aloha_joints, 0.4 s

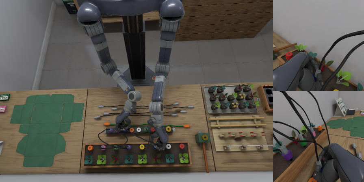R joints -21 23 -16 72 -48 -75 134, 599 -76 66, 70 16 -70, 24 -97 2, 3, tips 17 34 106, 19 58 108, 7 44 65, -10 42 58, -22 41 52. L joints -11 32 -2 68 -23 -44 90, 710 107 127, 61 -47 -64, -62 -78 -2, 3, tips 18 -34 106, 18 -58 108, 7 -44 63, -10 -43 56, -22 -42 51. Torso joints 659. Base. Camera 760 55 1143, -37 -4 -93, 2 100 -5
[-0.189, 0.560, -0.031, 1.191, -0.401, -0.773, 1.563, 0.03, 0.018, -0.034, 0.106, 0.018, -0.058, 0.108, 0.007, -0.044, 0.063, -0.010, -0.043, 0.056, -0.022, -0.042, 0.051, -0.361, 0.409, -0.286, 1.252, -0.835, -1.317, 2.333, 0.03, 0.017, 0.034, 0.106, 0.019, 0.058, 0.108, 0.007, 0.044, 0.065, -0.010, 0.042, 0.058, -0.022, 0.041, 0.052, 0.659, 0.000, 0.000, 0.000]

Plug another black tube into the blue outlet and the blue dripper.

[-0.188, 0.562, -0.029, 1.173, -0.405, -0.760, 1.570, 0.00, 0.018, -0.039, 0.104, 0.019, -0.053, 0.106, 0.007, -0.045, 0.062, -0.010, -0.042, 0.056, -0.022, -0.042, 0.052, -0.359, 0.408, -0.284, 1.234, -0.831, -1.300, 2.342, 0.00, 0.019, 0.043, 0.102, 0.020, 0.050, 0.104, 0.007, 0.045, 0.063, -0.010, 0.043, 0.056, -0.022, 0.041, 0.051, 0.658, 0.000, 0.000, 0.000]
